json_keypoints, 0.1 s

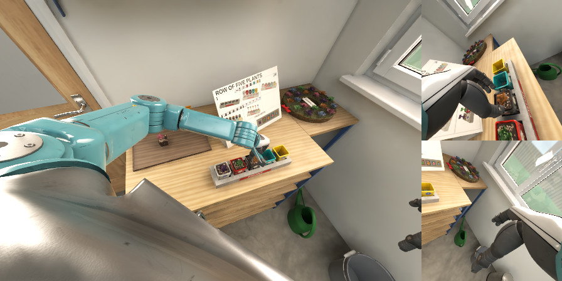R 370 -291 293, 0 0 -100, 95 -31 0, 96, tips 15 -12 123, 21 106 124, 4 106 125. L 484 63 122, 1 -1 -100, -95 30 -1, 44, tips 15 -17 125, 21 -76 125, 4 -77 125. Base. Head 32 52. Camera 91 40 655, 53 33 -78, 53 -85 0
{"right": {"points": [369.4, -291.5, 413.3, 314.5, -273.6, 293.2, 424.9, -309.4, 293.4], "thumb": [15.0, -12.1, 123.1], "index": [21.2, 105.7, 124.2], "middle": [4.1, 106.3, 125.3]}, "left": {"points": [482.9, 64.4, 241.9, 453.2, 73.0, 121.6, 514.4, 53.7, 122.2], "thumb": [15.2, -17.3, 124.5], "index": [21.0, -76.2, 125.2], "middle": [4.2, -76.6, 125.3]}, "base": [0.0, 0.0, 0.000], "head": [0.560, 0.902]}

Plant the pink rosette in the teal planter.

{"right": {"points": [369.3, -290.9, 413.2, 314.3, -273.0, 293.0, 424.7, -308.9, 293.3], "thumb": [15.0, -12.0, 123.1], "index": [21.2, 105.6, 124.3]}, "left": {"points": [473.4, 105.9, 267.7, 444.1, 116.7, 147.5, 503.4, 92.4, 147.9], "thumb": [15.1, -17.3, 124.5], "index": [21.4, -76.6, 125.1], "middle": [4.2, -77.2, 125.5]}, "base": [-0.1, 0.0, 0.000], "head": [0.559, 0.902]}
